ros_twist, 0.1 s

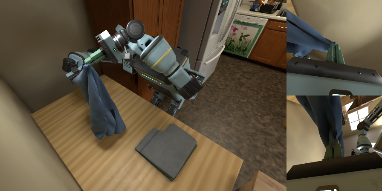R 565 -163 1148, 9 99 -15, -98 11 14, 3. L 598 28 1369, 84 -39 -38, 37 -8 92, 3. Base. Camera 818 499 1644, -54 -49 -69, -66 75 -2

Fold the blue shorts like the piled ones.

right_twist: {linear: {x: -0.112, y: 0.030, z: 0.132}, angular: {x: 0.08, y: 0.12, z: -0.07}}
right_gripper: {position: 0.000}
left_twist: {linear: {x: 0.062, y: 0.075, z: -0.006}, angular: {x: 0.44, y: -0.11, z: -0.03}}
left_gripper: {position: 0.000}
cmd_vel: {linear: {x: 0.000, y: 0.000}, angular: {z: 0.00}}
